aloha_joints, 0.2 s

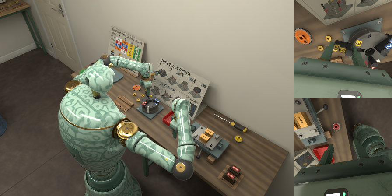R joints 103 89 -68 133 -125 138 84, 324 -377 212, 0 0 -100, -100 1 0, 57. L joints 103 20 -93 88 126 -107 73, 523 67 105, 1 1 -100, -49 -87 -1, 50. Torso joints 272. Base. Camera -296 -781 1212, 49 51 -71, 70 -72 -3
[1.796, 0.351, -1.622, 1.541, 2.199, -1.867, 1.270, 0.45, 1.796, 1.557, -1.181, 2.318, -2.189, 2.410, 1.466, 0.51, 0.272, 0.000, 0.000, 0.000]

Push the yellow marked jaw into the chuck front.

[1.791, 0.349, -1.621, 1.541, 2.198, -1.863, 1.268, 0.36, 1.795, 1.558, -1.181, 2.318, -2.189, 2.410, 1.466, 0.51, 0.272, 0.000, 0.000, 0.000]
